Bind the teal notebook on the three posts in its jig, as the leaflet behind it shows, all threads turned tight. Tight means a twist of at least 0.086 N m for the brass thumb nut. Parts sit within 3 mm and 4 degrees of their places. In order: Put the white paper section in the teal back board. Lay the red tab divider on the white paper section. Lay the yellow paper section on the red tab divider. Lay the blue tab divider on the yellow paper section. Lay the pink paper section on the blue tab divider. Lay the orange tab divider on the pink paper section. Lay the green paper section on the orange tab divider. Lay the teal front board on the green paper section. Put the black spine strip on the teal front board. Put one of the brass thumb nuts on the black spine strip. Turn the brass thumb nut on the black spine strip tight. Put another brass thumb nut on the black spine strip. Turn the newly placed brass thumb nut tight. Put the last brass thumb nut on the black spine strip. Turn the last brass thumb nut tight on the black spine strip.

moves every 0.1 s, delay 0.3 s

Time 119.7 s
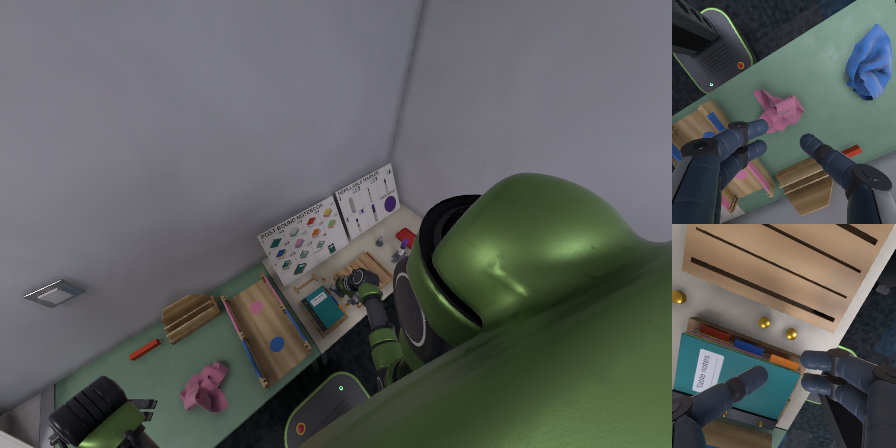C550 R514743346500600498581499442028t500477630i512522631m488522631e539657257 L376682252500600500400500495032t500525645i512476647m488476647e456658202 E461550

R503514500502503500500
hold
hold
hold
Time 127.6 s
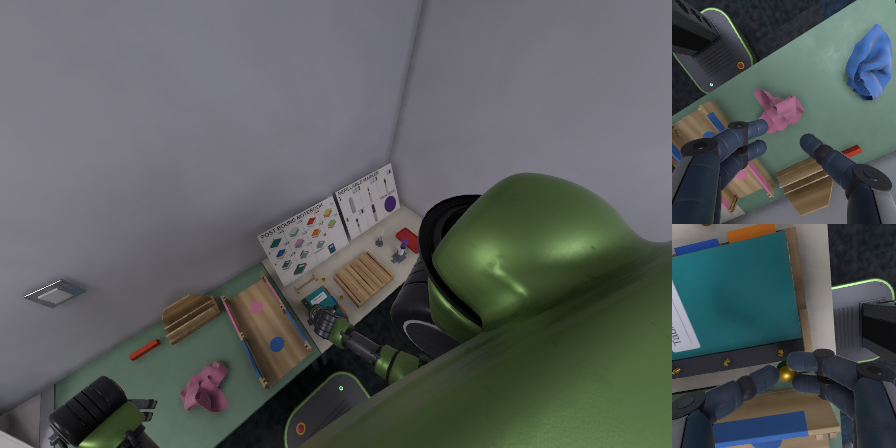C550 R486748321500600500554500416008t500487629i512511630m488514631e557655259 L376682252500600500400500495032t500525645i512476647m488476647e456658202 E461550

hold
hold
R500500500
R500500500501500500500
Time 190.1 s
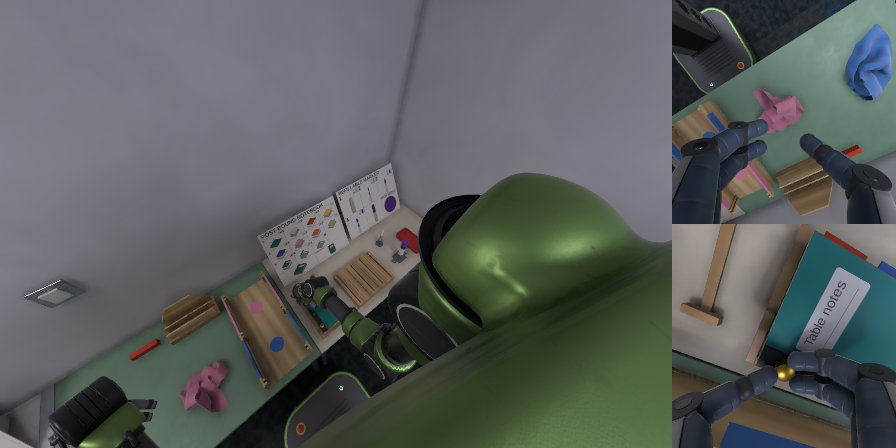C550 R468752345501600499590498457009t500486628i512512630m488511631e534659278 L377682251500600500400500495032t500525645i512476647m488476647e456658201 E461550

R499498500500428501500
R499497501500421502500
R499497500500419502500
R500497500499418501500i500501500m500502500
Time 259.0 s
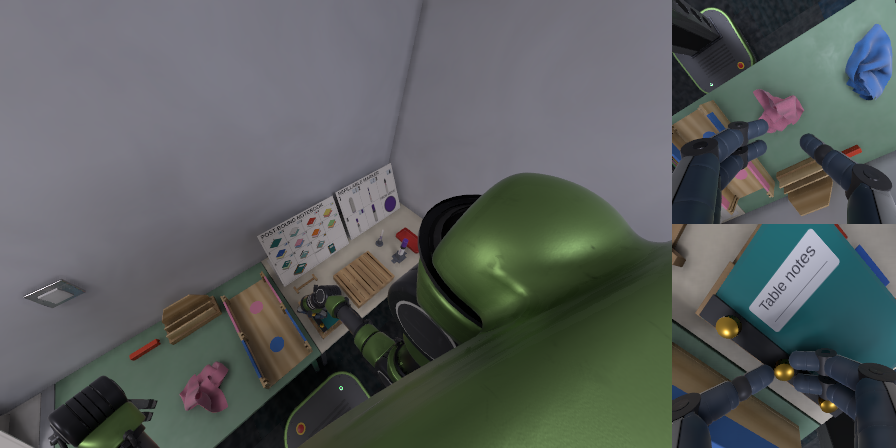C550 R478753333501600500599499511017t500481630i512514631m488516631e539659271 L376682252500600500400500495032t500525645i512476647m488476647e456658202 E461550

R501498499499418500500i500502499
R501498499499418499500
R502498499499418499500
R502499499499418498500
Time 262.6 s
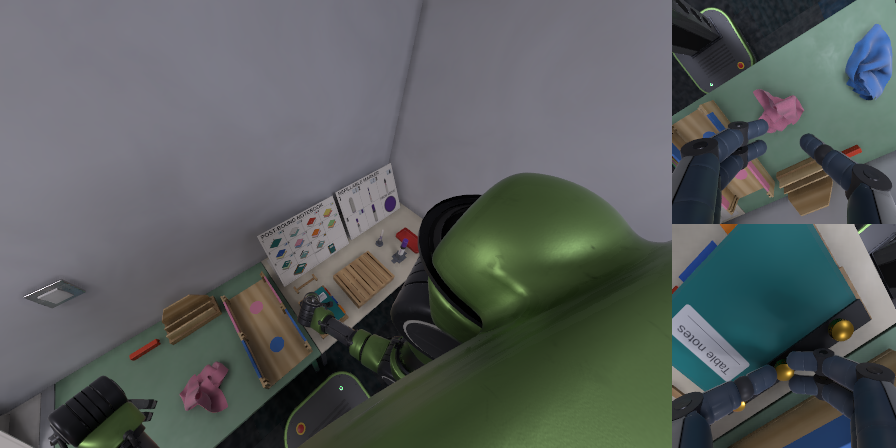C550 R478752333500600499489499401009t500485629i512511630m488511630e540659273 L376682252500600500400500495032t500525645i512476647m488476647e456658202 E461550

R501500499500583499500
R501499499500582499500
R501499499499583499500
R501499499499582499500
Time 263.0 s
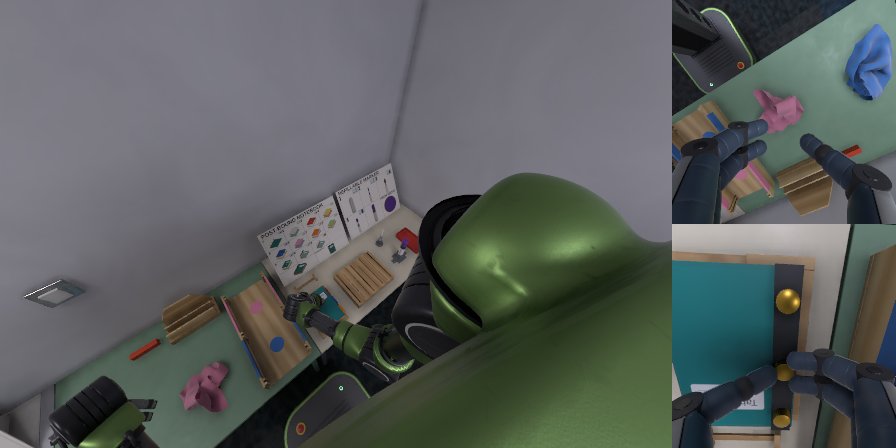C550 R478752333499600500416499445009t500485629i512511631m488511630e528658281 L377682252500600500400500495032t500525645i512476647m488476647e456658202 E461550

R501499499498582499500
R501499499498582499500
R501499499498583499500
R501499499498583500500
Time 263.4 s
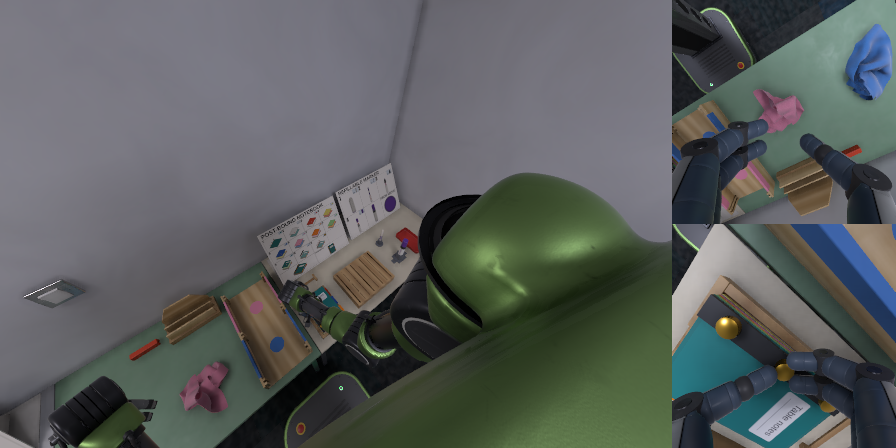C550 R478752333499600501405499530008t500485629i512511631m488511630e521656288 L377682251500600500400500495032t500525645i512476647m488476647e456658201 E461550

R500499498499582500500
R500499498499582501500
R500499499499582501500
R500499499499582501500
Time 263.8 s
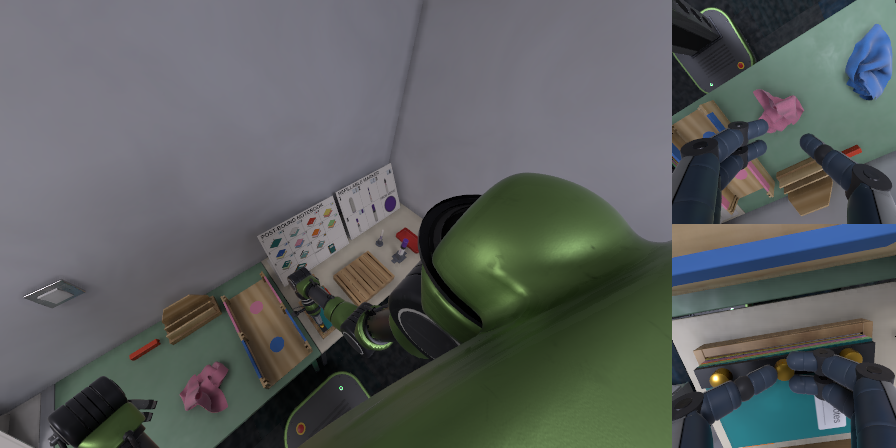C550 R478752333500600501464499593008t500486629i512511631m488511630e522656291 L377682251500600500400500495032t500525645i512476647m488476647e457658201 E461550

R500499499499582501500
R500499499499582501500
R500499499500583501500t500503499i500495497m500495497
R500499499500583501500
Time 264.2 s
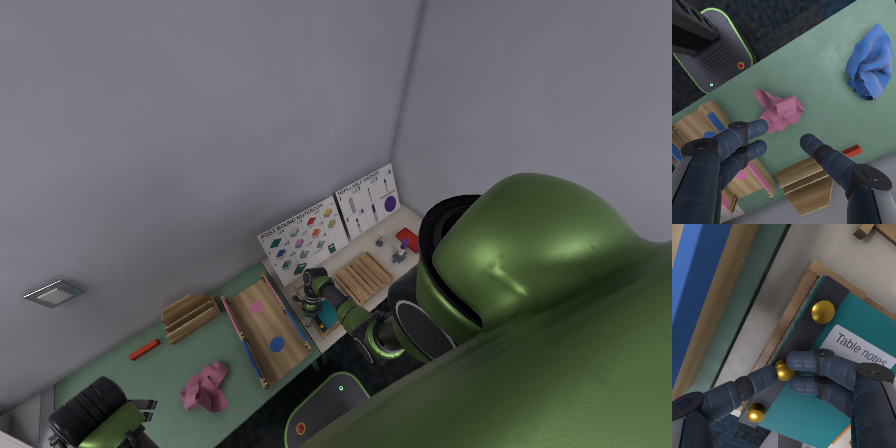C550 R477752333501600501550499587008t500486629i512511631m488511630e530658284 L377682251500600500400500495032t500525645i512476647m488476647e456658201 E461550

R500499499500580501500
R500499499501570502500
R501499499501561501500
R500499500502550501500t500503499i500496497m500496498
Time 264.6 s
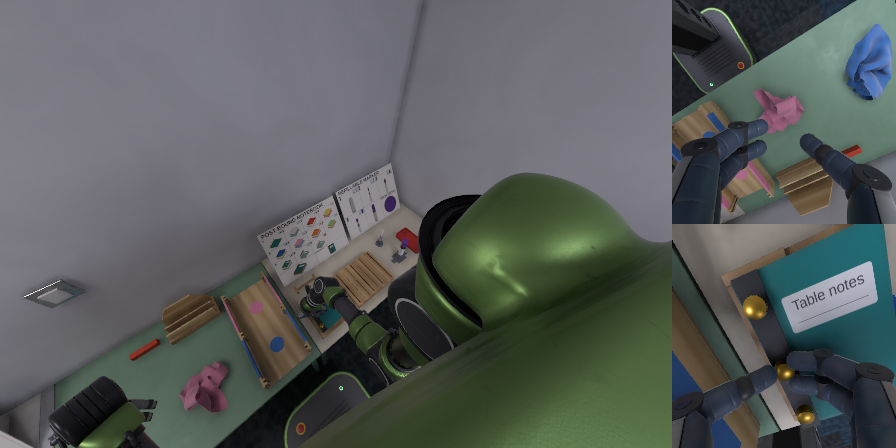C550 R477752333502600499599498515009t500486629i512511631m488511630e538659272 L377682252500600500400500495032t500525645i512476647m488476647e456658202 E461550

R500499500501523501500t500501500i500499499m500499499
R500499500502493501500t500499500i500501500m500501500
R500499499501468501500t500498500i500502500m500502500
R500499499501450500500t500497500i500503500m500504500
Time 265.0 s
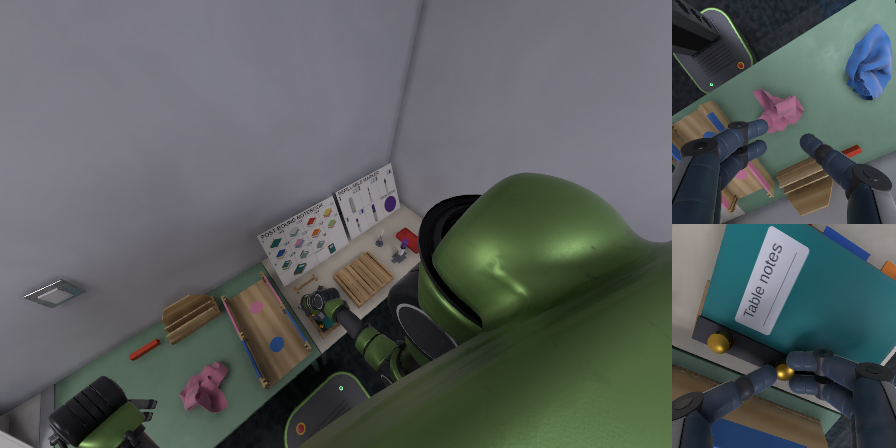C550 R478752333501600499591499458009t500485629i512511631m488511630e543658267 L377682252500600500400500495032t500525645i512476647m488476647e456658202 E461550

R500500499500436501500t500496500i500504500m500504500
R499499500500426501500
R499498500500420501500t500499500i500504500m500503500
R500497500500418501500t500501500i500502500
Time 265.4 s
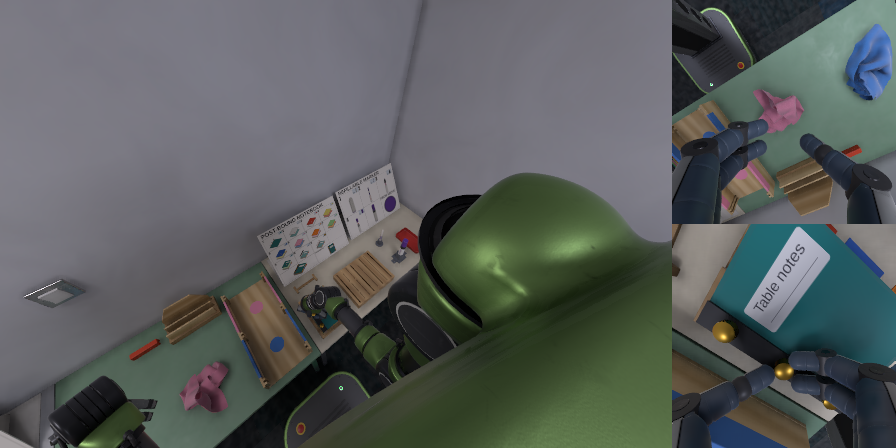C550 R478753333502600500600498501015t500482630i512514631m488515630e540658270 L376682252500600500400500495032t500525645i512476647m488476647e456658202 E461550

R501498499499418500500t500501500
R501498499499418500500
R501499498499418499500
R502499499499418498500
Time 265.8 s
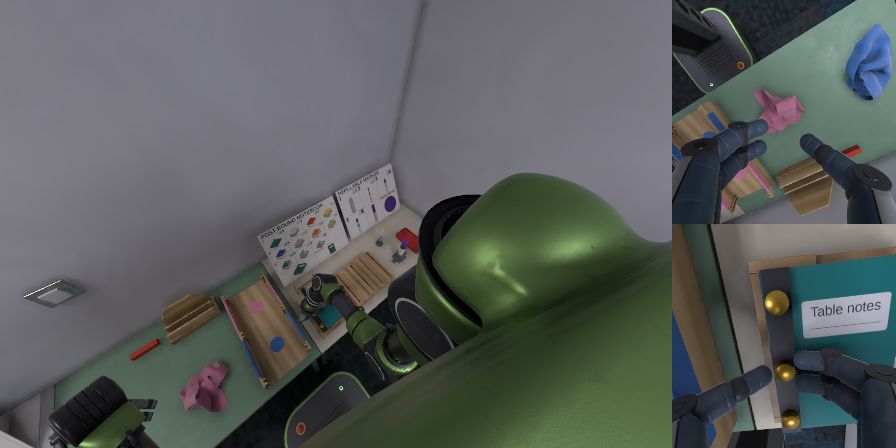C550 R477752333500600502564499577019t500481629i512517631m488517630e533658281 L377682252500600500400500495032t500525645i512476647m488476647e456658201 E461550

R502499499499418498500
R502499499500418498500
R501498499500418498500
R502499499500418498500
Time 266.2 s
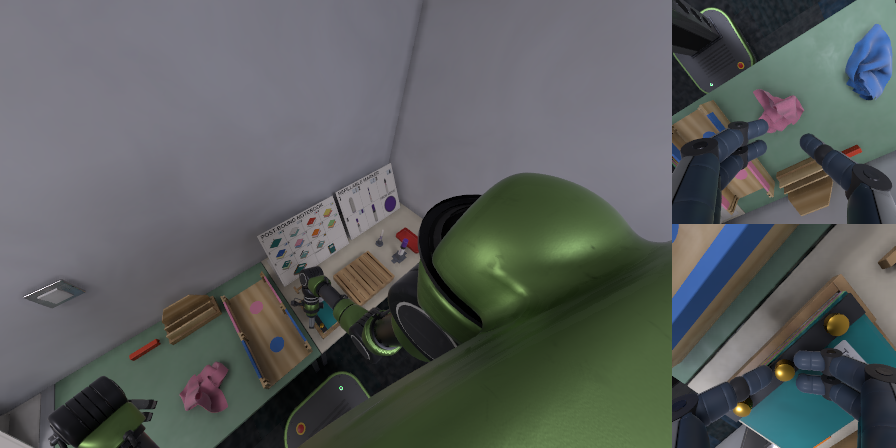C550 R478752333499600501481499598019t500481629i512517631m488517630e524656290 L377682251500600500400500495032t500525645i512476647m488476647e456658201 E461550

R501498500500418498500
R501499500500418499500
R501499500501418499500
R501499500501418499500
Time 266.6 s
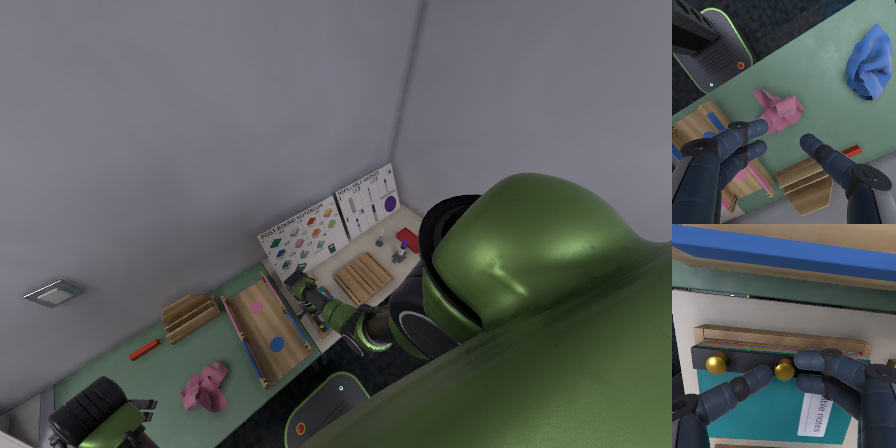C550 R478752333499600500412499547019t500481629i512517631m488517630e520656290 L377682251500600500400500495032t500525645i512476647m488476647e457658201 E461550

R501499500501418499500
R501499500501418499500
R501499500501418500500
R501499499501418501500
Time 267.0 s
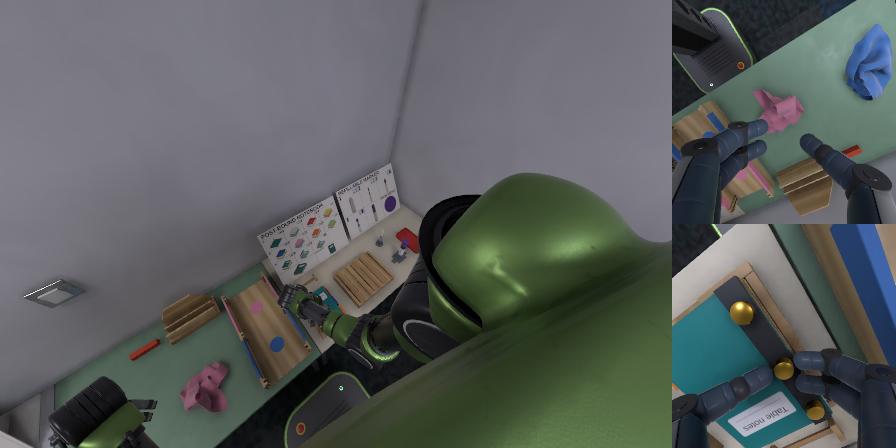C550 R478752333499600499408499461019t500481629i512517631m488517630e526658283 L377682251500600500400500495032t500525645i512476647m488476647e457658201 E461550

R501499499501418501500t500501500i500499500m500499500
R500499499501423501500t500505500i500495500m500495500
R500500500502433501500
R500500500501441502500t500505500i500495500m500495500
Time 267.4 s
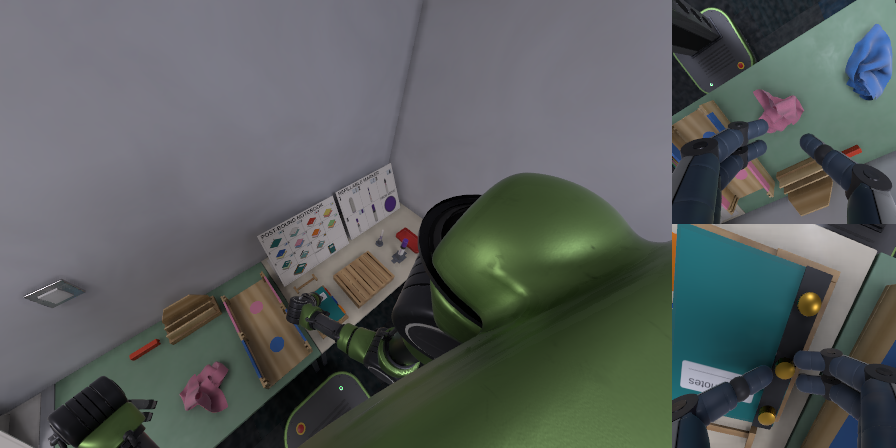C550 R478752333501600498473499404019t500482629i512517631m488517630e538659274 L377682252500600500400500495032t500525645i512476647m488476647e456658202 E461550

R500500500501454502500t500499500i500494500m500495500
R500500500501470503500i500495500m500495500
Rt500501500i500499500m500499500
Rt500505498i500499498m500499499
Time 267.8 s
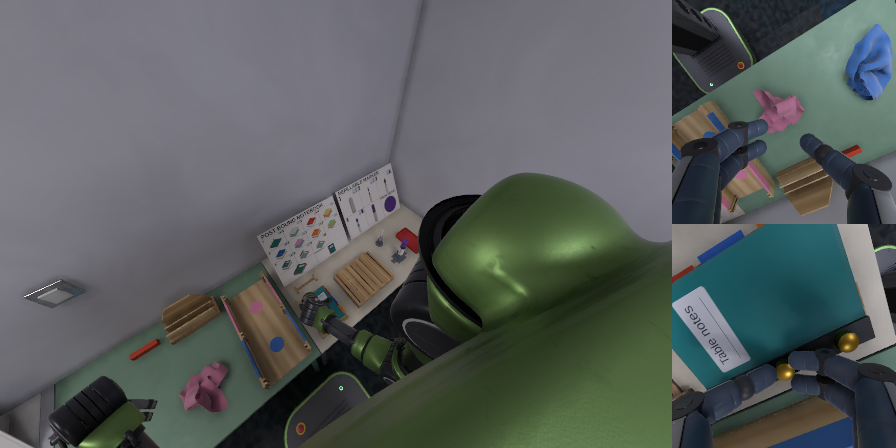C550 R477752333502600499541498409010t500485630i512511631m488512631e544658269 L376682252500600500400500495032t500525645i512476647m488476647e456658202 E461550

R500500500500499501500t500507496i500497497m500498498
Rt500507496i500495497m500497498
R500500499500502500500m500496498
R500500499500514500500t500505498
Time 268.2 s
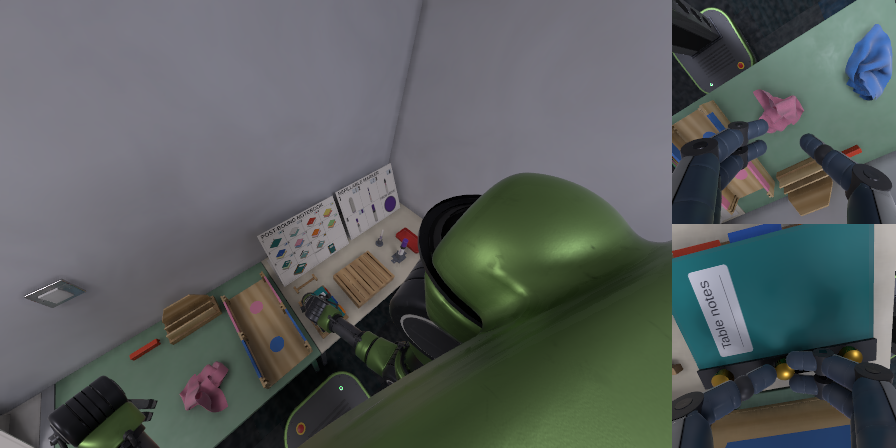C550 R477752333500600500552500415009t500486629i512511631m488512631e545658268 L376682252500600500400500495032t500525645i512476647m488476647e456658202 E461550

R501500499500529500500t500503499i500496497m500497498
R501500499500542500500m500496498
R501500499500555500500t500504498i500495497
R501500500500567500500t500505498
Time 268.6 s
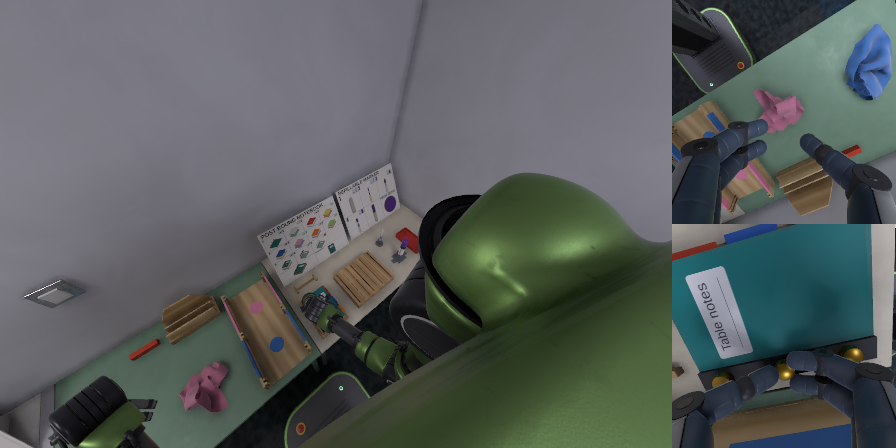C550 R477752333500600500543500410008t500487629i512511631m488512631e545658268 L376682252500600500400500495032t500525645i512476647m488476647e456658202 E461550

R501500500501576500500
R501500500501581499500
R501500500501582499500
R501500500500583499500
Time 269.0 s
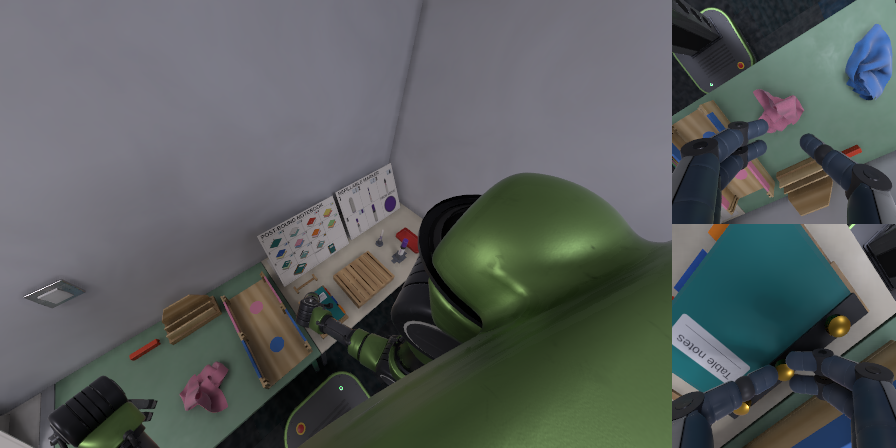C550 R478752333499600499479499402008t500486629i512511631m488512631e539659273 L376682252500600500400500495032t500525645i512476647m488476647e456658202 E461550

R501500500500583499500
R501499499499583499500
R501499499499582498500
R501499499499582499500
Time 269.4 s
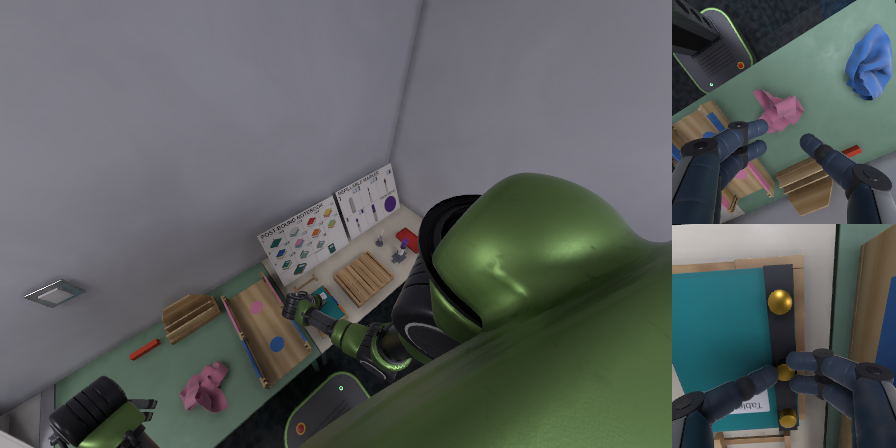C550 R478752333498600500411499455008t500486629i512511631m488512631e527658282 L377682252500600500400500495032t500525645i512476647m488476647e456658202 E461550

R501499499499582499500
R501499499499583499500t500504499m500495497
R501499499498583500500
R501499499498583500500
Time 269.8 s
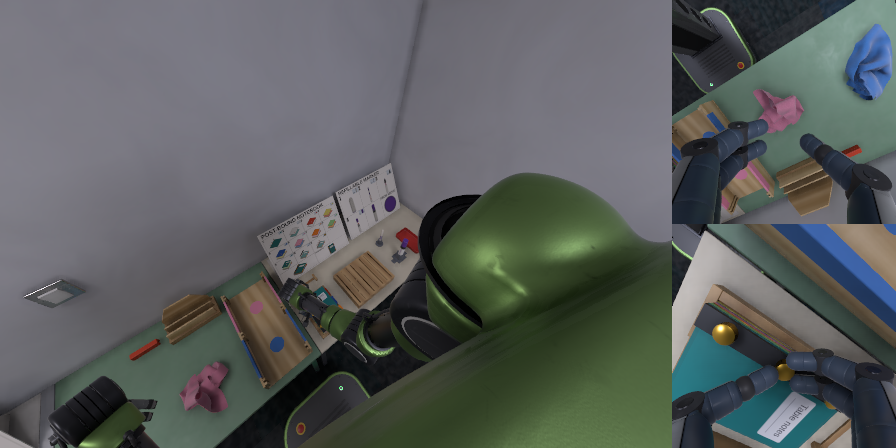C550 R478752333499600501409499541008t500486629i512511631m488512631e520656289 L377682251500600500400500495032t500525645i512476647m488476647e456658201 E461550

R501499499498583501500
R500499499499583501500
R500499499499583501500
R500499499499583501500
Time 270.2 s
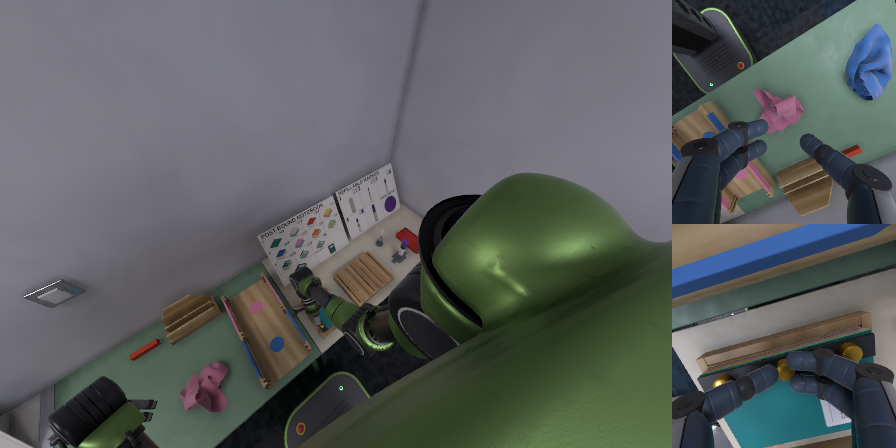C550 R478752333500600501474499597008t500486629i512511631m488512631e523656291 L377682251500600500400500495032t500525645i512476647m488476647e457658201 E461550

R500499499499583501500
R500499499499583501500
R500499500500583501500
R500499500500582501500
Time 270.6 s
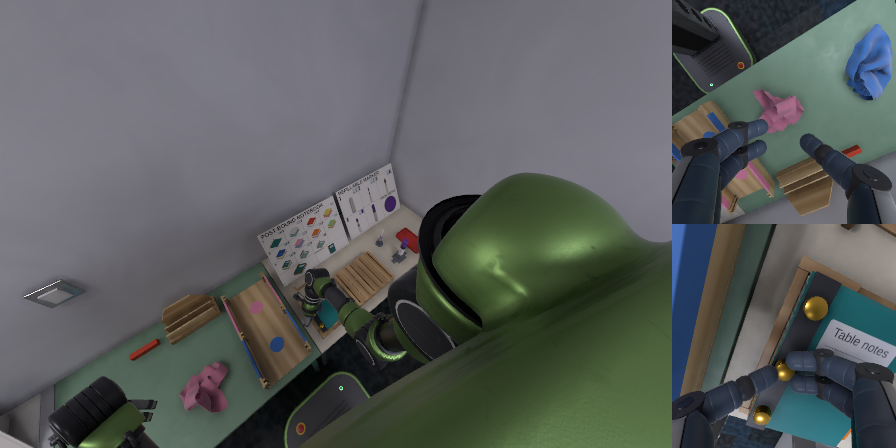C550 R477752333501600501559499581008t500486629i512511631m488512631e531658283 L377682251500600500400500495032t500525645i512476647m488476647e456658201 E461550

R500499499501576502500
R500499499501566502500
R501499499501558502500
R500499500501539502500t500502499i500497498m500497498
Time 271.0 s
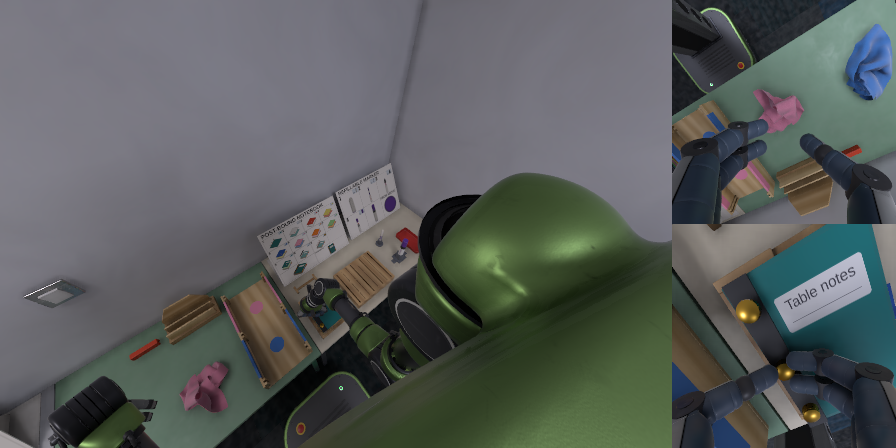C550 R478753333502600499600498506008t500486629i512511631m488512631e539659271 L377682252500600500400500495032t500525645i512476647m488476647e456658202 E461550

R500499499501509502500t500501500i500499500m500499500
R500499499501480501500t500499500i500502500m500502500
R500499499501459501500t500497500i500503500m500503500
R500500499501443500500t500496500i500504500m500505500
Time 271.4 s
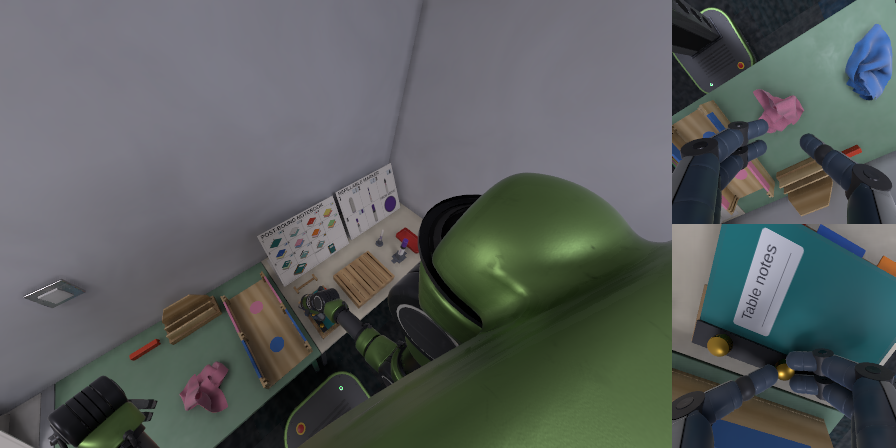C550 R477752333501600499591499459008t500486629i512511631m488512631e543658267 L376682252500600500400500495032t500525645i512476647m488476647e456658202 E461550

R499500499500431501500t500496500i500504500
R499499500500423501500
R499497500499419501500t500499500i500503500m500502500
R500497500499418501500
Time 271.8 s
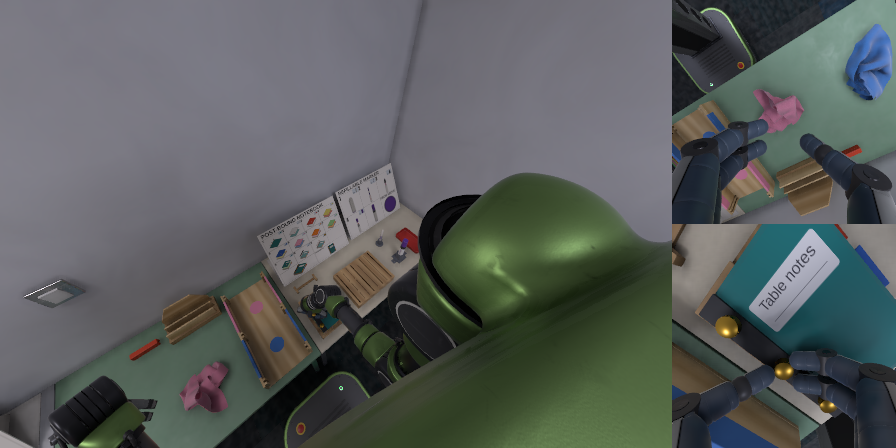C550 R478753333502600501599498511016t500482629i512515631m488516631e539659271 L376682252500600500400500495032t500525645i512476647m488476647e456658202 E461550

R501498499499418500500t500501500
R501498499499418500500
R501498499499418499500
R501498499499418498500i500500499
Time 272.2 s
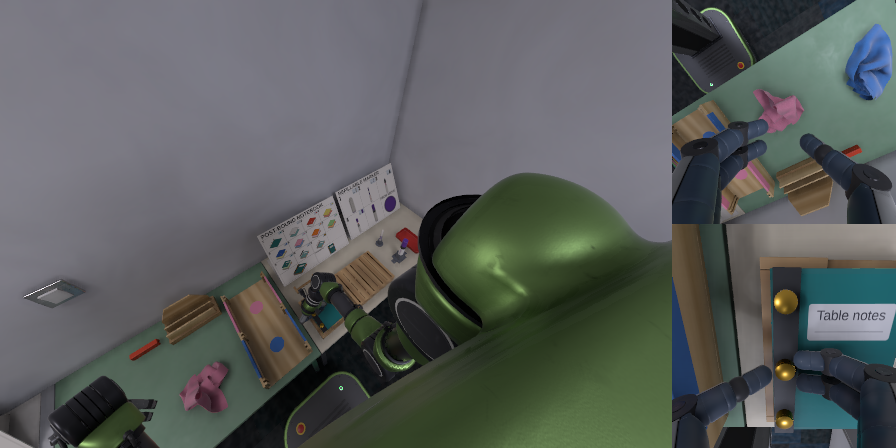C550 R477752333500600501555499583019t500481629i512517631m488518631e531658283 L377682252500600500400500495032t500525645i512476647m488476647e456658201 E461550

R501499499500418498500
R501499500500418498500
R501499500500418499500
R501499500500418499500
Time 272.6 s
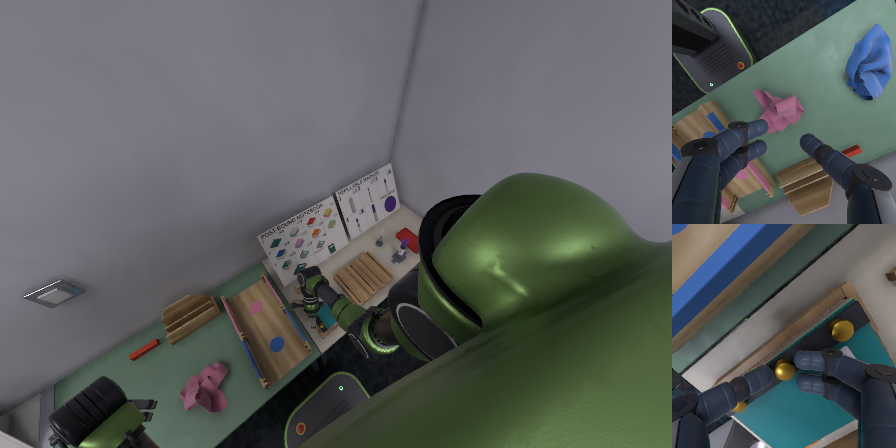C550 R478752332499600501470499595019t500482629i512517631m488518631e523656291 L377682251500600500400500495032t500525645i512476647m488476647e456658201 E461550

R502499500500418499500
R502499500501418499500
R501499500501418499500
R501499499501418499500
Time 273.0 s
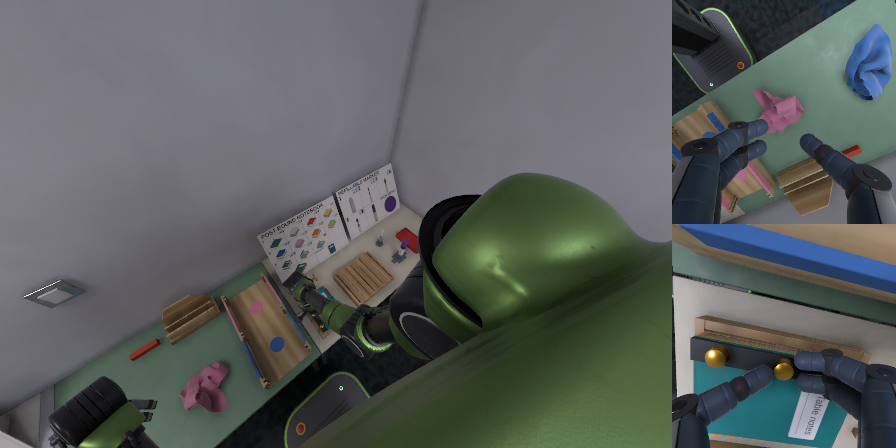C550 R478752333499600500407499536019t500482629i512517630m488518631e520656289 L377682251500600500400500495032t500525645i512476647m488476647e457658201 E461550

R501499500501418499500
R501499500501418500500
R501499500501418500500
R500499499501418501500
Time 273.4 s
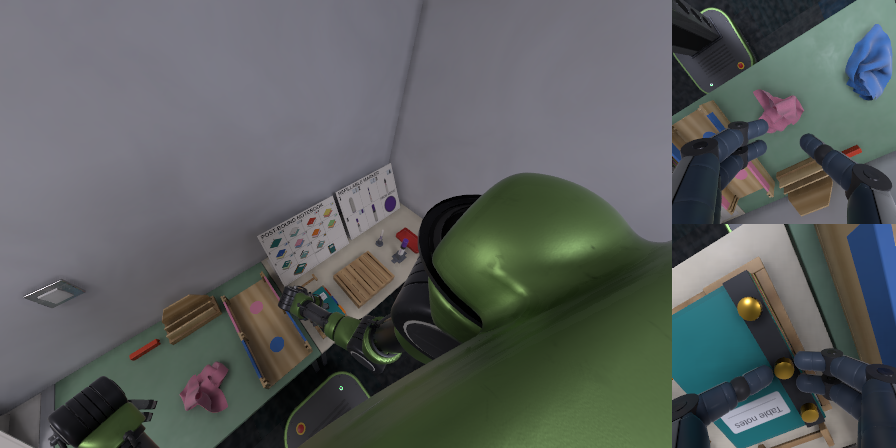C550 R478752333499600499413499450019t500482629i512517630m488518631e527658282 L377682251500600500400500495032t500525645i512476647m488476647e456658202 E461550

R500499499502420501500t500505500i500495500m500495500
R500499499502428502500
R500500500501437502500t500505500i500495500m500495500
R500500500501446502500t500499500i500495500m500495500
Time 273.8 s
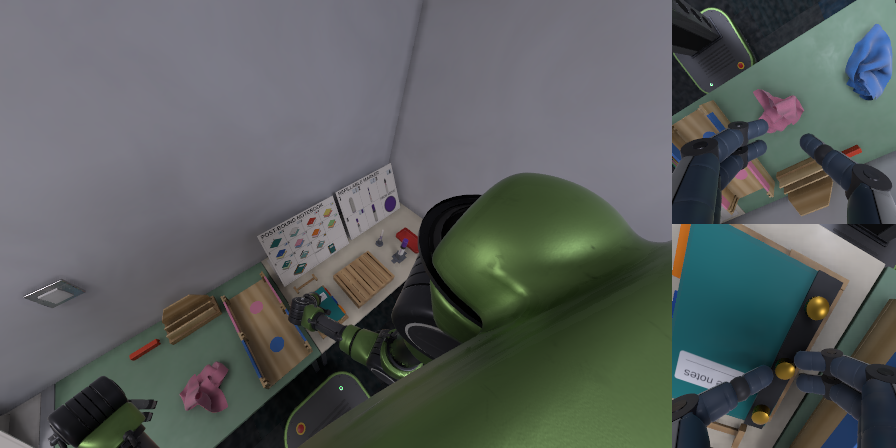C550 R478752333501600498484498401017t500483629i512517630m488517631e539659273 L377682252500600500400500495032t500525645i512476647m488476647e456658202 E461550

R499500500501462502500i500495500m500495499
Ri500495500m500499499
Rt500501500i500500499m500499500
Rt500504498i500499499m500498499
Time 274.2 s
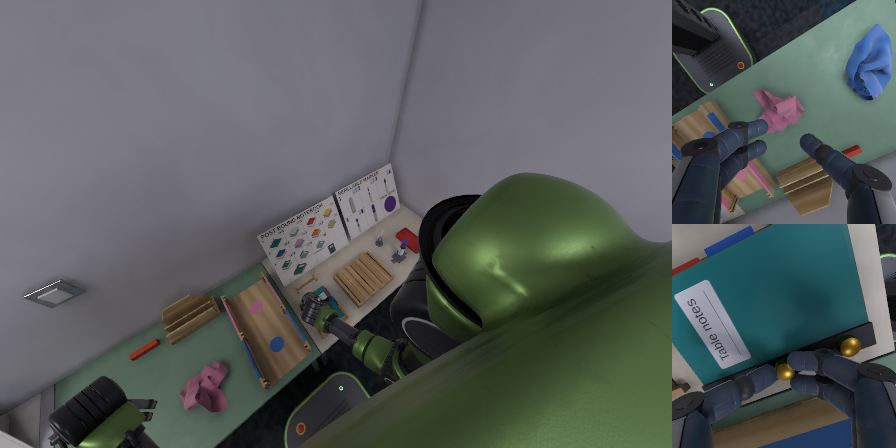C550 R478753333501600499546498411010t500484630i512511631m488511631e545658268 L376682252500600500400500495032t500525645i512476647m488476647e456658202 E461550

Rt500506497i500497498m500496498
Rt500504498
R500500500500507500500t500504498i500496498
R501500499500521500500i500495497m500495497
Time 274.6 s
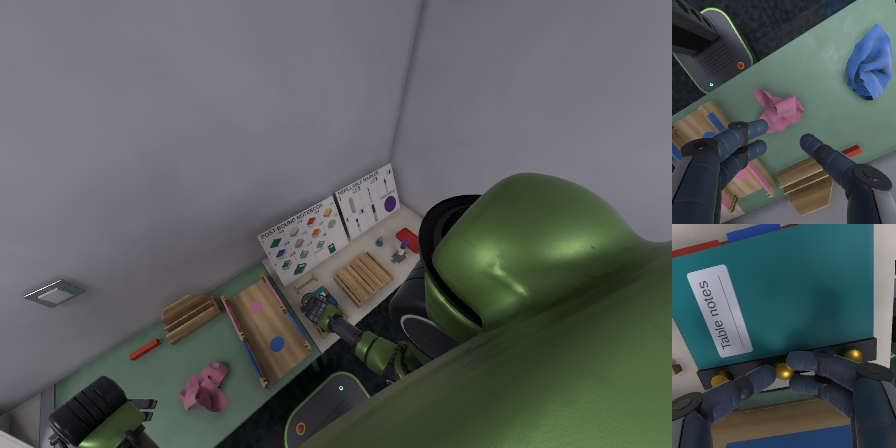C550 R477752333500600500552500415009t500485629i512511631m488511631e545658268 L376682252500600500400500495032t500525645i512476647m488476647e456658202 E461550

R501500500500535500500t500504498
R501500500500548500500
R501500500500560500500
R501500500501569500500
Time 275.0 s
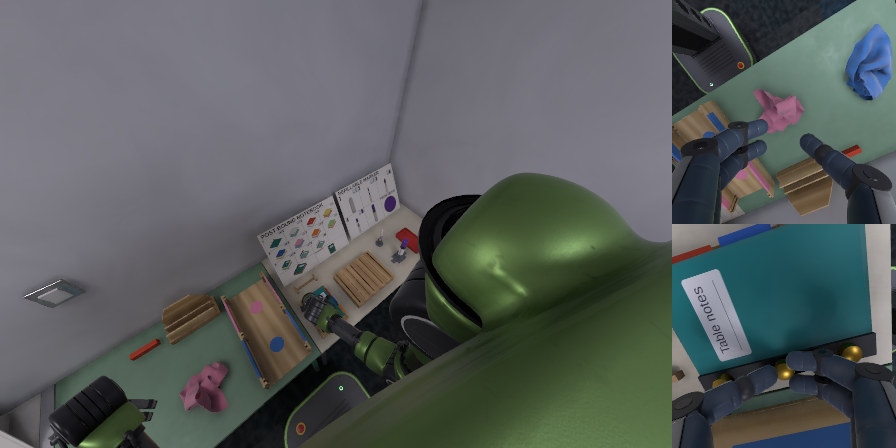C550 R478752333500600499537499407008t500486629i512510631m488511631e544658269 L376682252500600500400500495032t500525645i512476647m488476647e456658202 E461550

R501500500501575499500
R501499500501577499500
R501499500500578499500
R501499500500578499500
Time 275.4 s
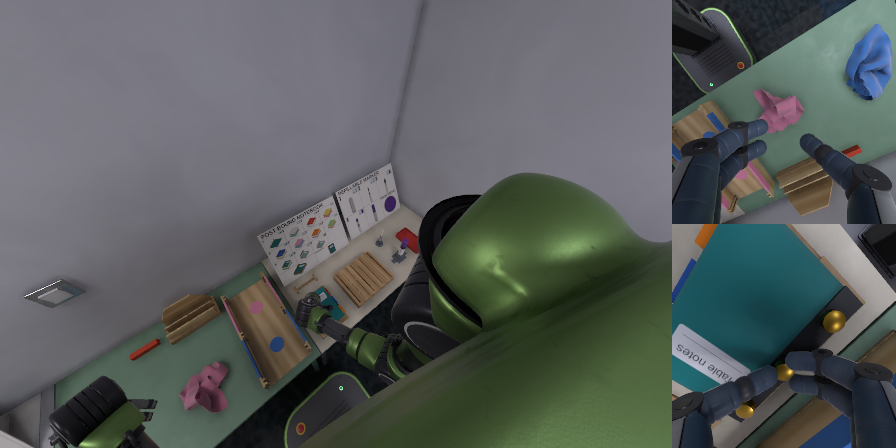C550 R478753333499600499470499405008t500486628i512510630m488511631e538659274 L376682252500600500400500495032t500525645i512476647m488476647e456658202 E461550

R501499500499578499500
R501499500499578499500
R501499500499578499500t500502500m500492497
R501499500498579499500
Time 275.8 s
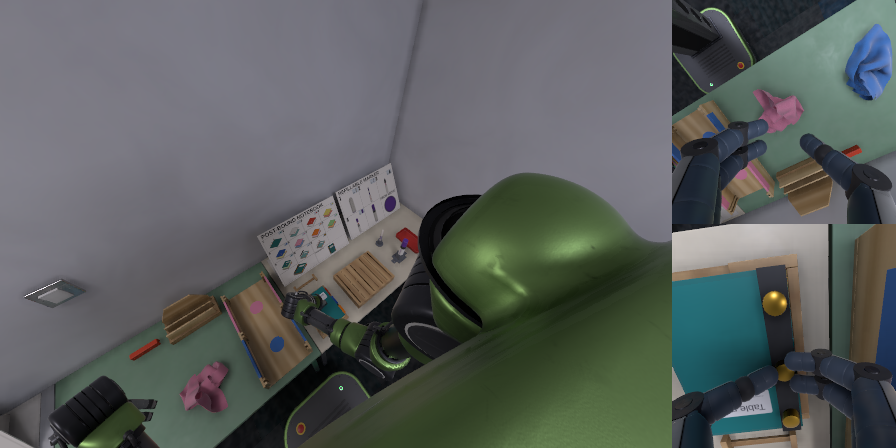C550 R478753333499600501409499459007t500487628i512508630m488513631e527658282 L377682252500600500400500495032t500525645i512476647m488476647e456658202 E461550

R501500500498579499500t500502500i500501500m500491495
R501500499498570500500t500501500i500501501m500495497
R502500499498548500500t500500499m500499500
Rt500499500i500503501m500501500
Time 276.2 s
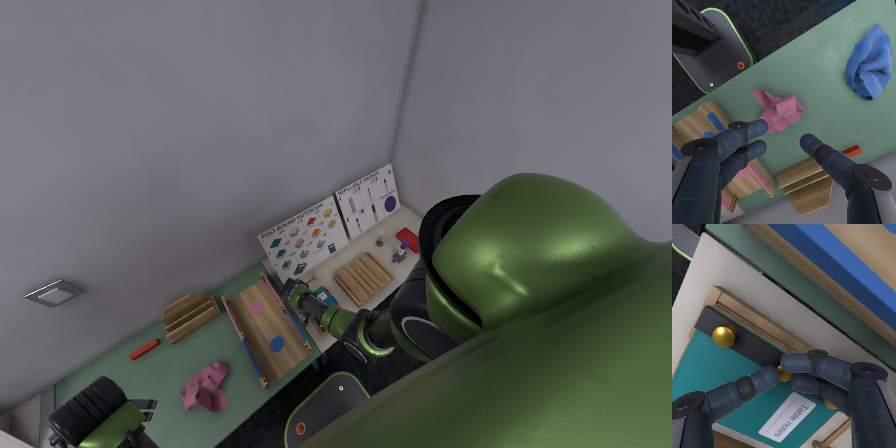C550 R478752333499600501409499541005t500487628i512505628m488513632e520656290 L377682252500600500400500495032t500525645i512476647m488476647e457658202 E461550

R502500500499510500500t500497500i500504501m500502500
Rt500495500i500506501m500504499
Ri500507501m500504499
Rt500498500i500507501
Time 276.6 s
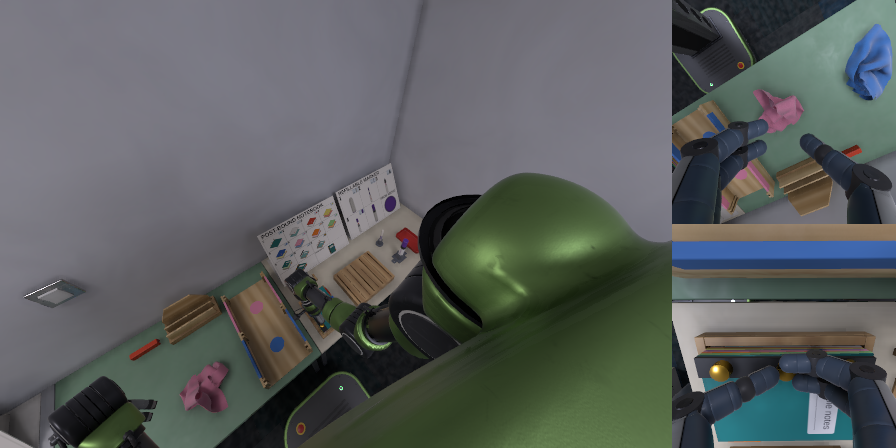C550 R478752332500600500433500574007t500486628i512506628m488515632e520656292 L377682251500600500400500495032t500525645i512476647m488476647e457658202 E461550

Ri500507502m500502500
R500500501500491501500i500507502
R500499501500469501500i500507503
R500499501500447501500
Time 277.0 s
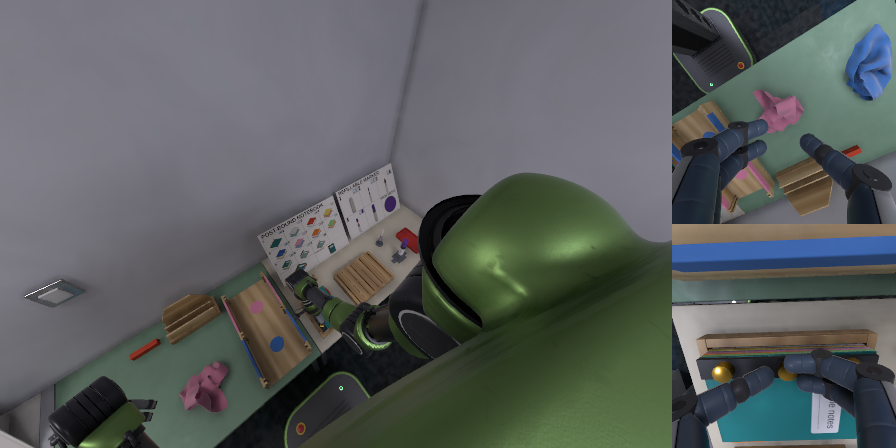C550 R478752332501600500434500575014t500483627i512509627m488519631e520656292 L377682252500600500400500495032t500525645i512476647m488476647e457658202 E461550

R501499500499431501500i500505502
R501499499500425500500t500499501
R501498499500423499500m500499500
R501498499501423499500t500499501m500499499
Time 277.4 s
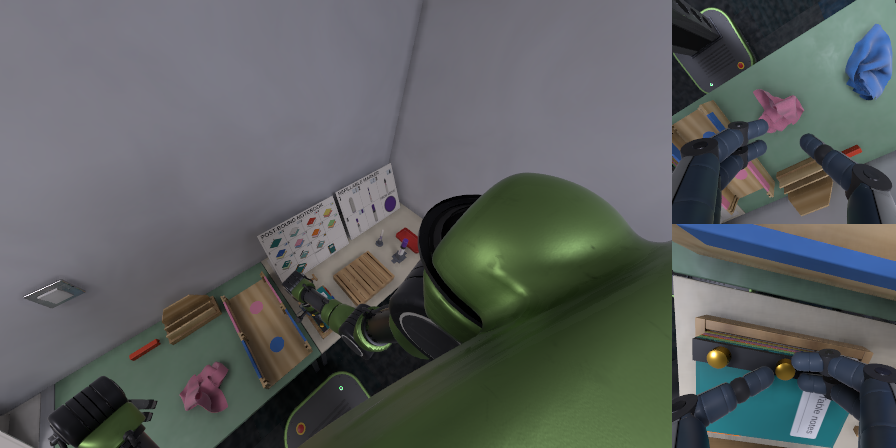C550 R478752333499600500408499540018t500483628i512516630m488519631e520656289 L377682251500600500400500495032t500525645i512476647m488476647e456658201 E461550

R501498500501422499500t500499501
R501499500501422500500
R501499500501422500500
R501499500501422500500
